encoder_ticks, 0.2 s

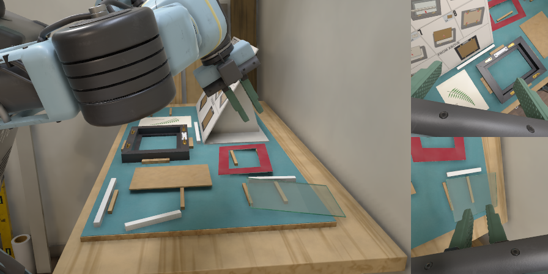R joints 128 37 -88 105 -107 88 -15, 577 -169 194, 50 -5 -86, 86 -11 50, 21. L joints 102 64 -39 109 -80 94 -11, 490 307 274, 36 -43 -83, -82 -57 -6, 110. Torso joints 417. Base. Camera 333 -789 384, 23 91 -34, 97 -25 -2
3503,2474,1049,3247,830,3054,1875,21,3203,2778,1604,3288,1141,3118,1927,110,417,0,0,2048

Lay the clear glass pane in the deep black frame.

3476,2494,997,3363,703,3114,2106,30,3203,2778,1603,3288,1141,3118,1927,110,417,0,0,2048
